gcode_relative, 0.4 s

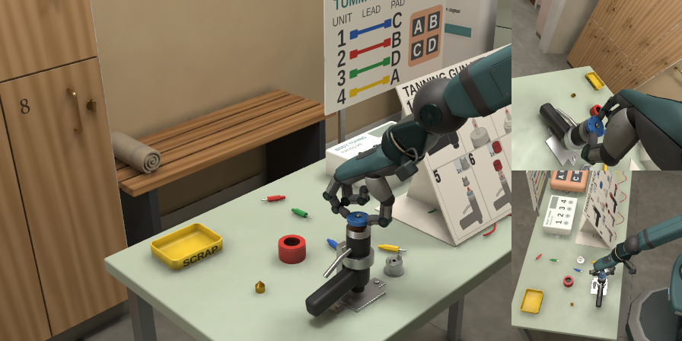R 473 163 136, 0 0 -100, 94 33 0, 16, tips 17 25 106, 18 68 108, 6 44 65. Camera -244 815 704, 75 -49 -44, -57 -82 -5

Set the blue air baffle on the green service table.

G91 G1 X12.7 Y6.2 Z49.4 A0.0 B0.0 C0.0 S12.4
M100 (middle) 0.0 1.0 -1.4
